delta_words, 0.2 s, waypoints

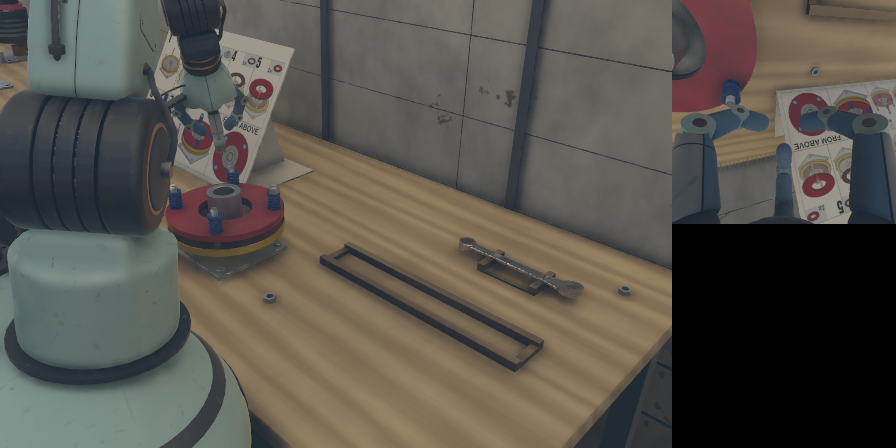R -209 391 1036, 0 93 38, -28 -36 89, 36, tips 0 -26 132, 22 13 133, -22 13 133. Base. Camera 544, 0 48 88, 100 0 0

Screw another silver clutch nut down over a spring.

R left 28 down 21 away 32 tipnear 4 ccw 21 tipright 7 open 1t500500500i500500500m500500500 B500500500
